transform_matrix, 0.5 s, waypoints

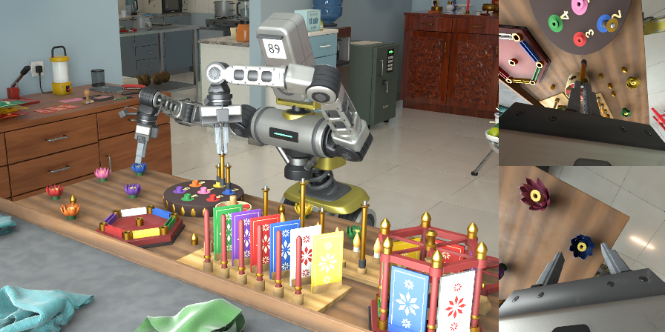R 327 -452 66, 14 -15 -98, -73 -68 0, 70. L 418 37 198, 10 14 -98, -81 58 0, 6. Base. Camera 1665 1308 680, -70 -66 -29, -68 73 -1
right matrix: 0.668 -0.730 0.142 0.327 -0.715 -0.683 -0.150 -0.452 0.206 -0.001 -0.978 0.066; gripper: 0.070
left matrix: -0.573 -0.813 0.103 0.418 -0.800 0.582 0.145 0.037 -0.178 0.001 -0.984 0.198; gripper: 0.006
base: 0.000 0.000 0.000

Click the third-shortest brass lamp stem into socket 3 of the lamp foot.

right matrix: 0.670 -0.729 0.142 0.327 -0.713 -0.685 -0.148 -0.453 0.205 -0.002 -0.979 0.066
left matrix: -0.523 -0.845 0.110 0.411 -0.827 0.534 0.175 -0.012 -0.206 0.001 -0.978 0.176; gripper: 0.000
